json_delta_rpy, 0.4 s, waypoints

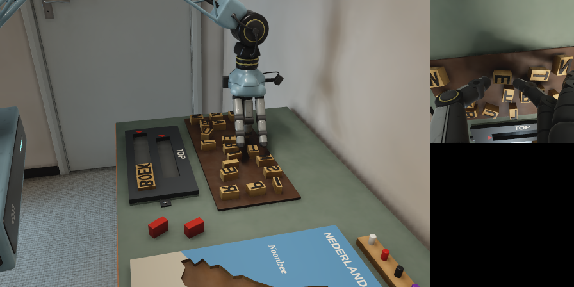R 716 339 46, -1 -3 -100, -28 -96 3, 43, tips 0 -34 175, 30 122 160, 0 32 178, -30 124 157. Camera 285 -516 536, 32 81 -50, 93 -37 1

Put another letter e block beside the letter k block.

{"arm": {"position": {"x": -0.1, "y": 0.6, "z": -12.9}, "rotation": {"roll": 0.0, "pitch": -0.1, "yaw": 0.0}, "thumb": {"thumb_x": 0.0, "thumb_y": 0.2, "thumb_z": 0.0}, "index": {"index_x": 0.0, "index_y": 4.2, "index_z": -4.1}, "middle": {"middle_x": 0.0, "middle_y": 0.1, "middle_z": -0.1}, "ring": {"ring_x": 0.0, "ring_y": -0.6, "ring_z": 0.7}}}
